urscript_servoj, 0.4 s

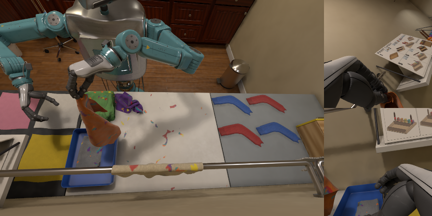R joints 68 79 -56 130 61 -43 95, 493 -222 288, 23 73 -65, 95 -30 0, 60, tips 15 9 124, 21 84 125, 4 85 125. L joints 108 33 -65 106 63 -51 41, 536 -9 508, 46 -45 -76, -54 54 -65, 0, tips 13 -37 125, 21 -49 125, 6 -49 126. Torso joints 300. Base. Camera 781 212 905, -45 9 -89, 3 100 9
servoj([1.1788, 1.3852, -0.9856, 2.2721, 1.0671, -0.7451, 1.6632]) # right
rq_move(96) # right
set_thumb([0.015, 0.009, 0.124]) # right
set_index([0.021, 0.084, 0.125]) # right
set_middle([0.004, 0.085, 0.125]) # right
servoj([1.8851, 0.5752, -1.1385, 1.8495, 1.1026, -0.8968, 0.7069]) # left
rq_move(255) # left
set_thumb([0.013, -0.037, 0.125]) # left
set_index([0.021, -0.049, 0.125]) # left
set_middle([0.006, -0.049, 0.126]) # left
set_torso([0.300])
set_base([0.000, 0.000, 0.0000])

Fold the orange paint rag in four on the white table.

servoj([1.1739, 1.3871, -0.9862, 2.2745, 1.0584, -0.7356, 1.6703]) # right
rq_move(95) # right
servoj([1.8827, 0.5767, -1.1373, 1.8519, 1.1005, -0.8968, 0.7103]) # left
set_thumb([0.019, -0.074, 0.106]) # left
set_index([0.018, -0.025, 0.113]) # left
set_middle([0.005, -0.036, 0.119]) # left
set_base([0.000, 0.000, -0.0001])
